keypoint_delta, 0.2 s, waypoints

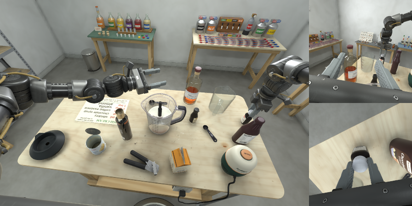R 530 581 444, 1 100 -1, -31 -1 -95, 30. L 26 377 489, 94 3 34, 33 19 -92, 68. Base. Head 5 49. Camera 692, 0 75 66, 100 0 0

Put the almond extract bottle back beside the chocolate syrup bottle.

R499514500498500493503501508 L500500500 B500500500
